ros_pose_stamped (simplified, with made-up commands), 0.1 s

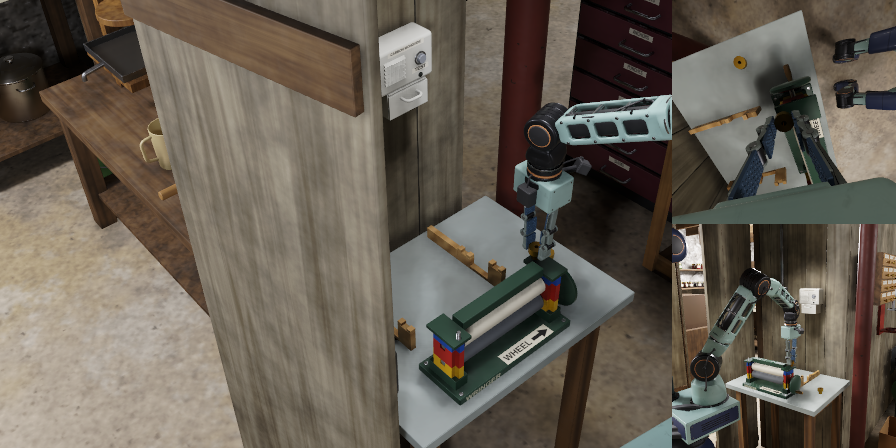R 512 0 947, 0 0 -100, -100 -9 0, 29. Base. Camera -433 871 2114, 69 -32 -65, -48 -87 -8
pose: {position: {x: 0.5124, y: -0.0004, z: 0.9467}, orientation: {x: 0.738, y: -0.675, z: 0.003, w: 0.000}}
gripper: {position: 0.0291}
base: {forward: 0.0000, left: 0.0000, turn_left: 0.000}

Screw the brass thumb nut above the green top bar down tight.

pose: {position: {x: 0.5115, y: -0.0003, z: 0.9467}, orientation: {x: 0.720, y: -0.694, z: 0.003, w: 0.000}}
gripper: {position: 0.0000}
base: {forward: -0.0001, left: 0.0001, turn_left: 0.000}
